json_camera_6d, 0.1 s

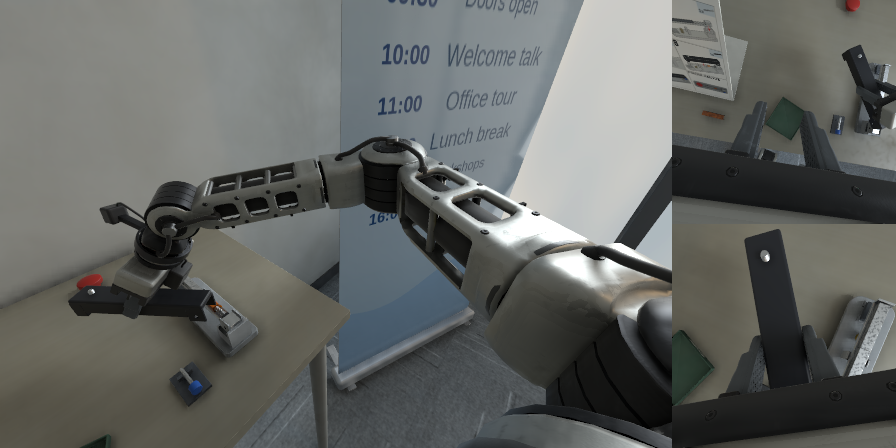R -325 127 443, -56 69 46, 5 -52 85, 38. L -374 67 110, -37 59 71, 62 -41 67, 36. Base. Camera 1209, 0 -85 -52
{"right": {"position": [-0.325, 0.127, 0.443], "rotation": [-0.828, -0.501, -0.251, 0.054, -0.517, 0.854], "gripper": 0.038}, "left": {"position": [-0.374, 0.067, 0.110], "rotation": [-0.688, -0.692, 0.218, 0.623, -0.410, 0.667], "gripper": 0.036}, "base": [0.000, 0.000, 0.000]}

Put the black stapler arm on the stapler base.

{"right": {"position": [-0.311, 0.114, 0.455], "rotation": [-0.810, -0.569, -0.141, 0.210, -0.506, 0.836], "gripper": 0.027}, "left": {"position": [-0.374, 0.066, 0.109], "rotation": [-0.688, -0.693, 0.217, 0.623, -0.410, 0.666], "gripper": 0.036}, "base": [0.000, 0.000, 0.000]}
